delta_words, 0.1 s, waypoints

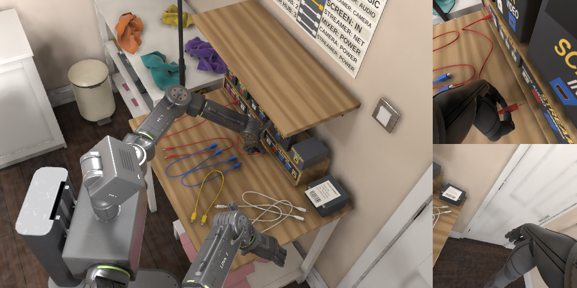R 168 1057 463, 0 100 0, 100 0 -3, 81, tips 13 -10 103, 18 89 104, 3 90 105, -11 90 102, -24 88 86. L 241 1349 1025, 57 77 -27, 45 -57 -69, 2, tips 15 -28 91, 16 -46 92, 6 -38 53, -9 -36 47, -18 -35 43. Base. Camera 1395, 3 78 62, 100 -4 0

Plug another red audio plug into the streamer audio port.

R right 0 tipaway 0 L right 19 down 20 away 10 tipaway 0 close 2t502490495i502509495m500500500r500500500l501501501 B500500500
